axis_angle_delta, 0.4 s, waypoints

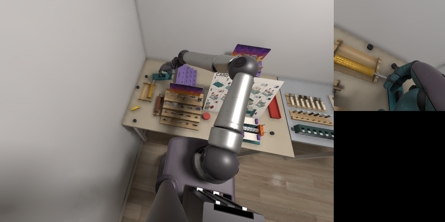R 611 296 151, -4 1 -100, 23 97 0, 37, tips 15 21 124, 23 72 125, 6 73 125, -10 40 66, -22 39 59. Base. Camera 4 166 880, 42 8 -90, 19 -98 0

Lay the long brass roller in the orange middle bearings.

position: -3.0 8.3 -6.3; rotation: -0.01 -0.14 0.99 15.8; gripper: 3.6; thumb: 0.0 0.0 0.0; index: 0.0 0.0 0.1; middle: 0.0 0.0 0.0; ring: 0.0 0.0 0.0; little: 0.0 0.0 -0.1
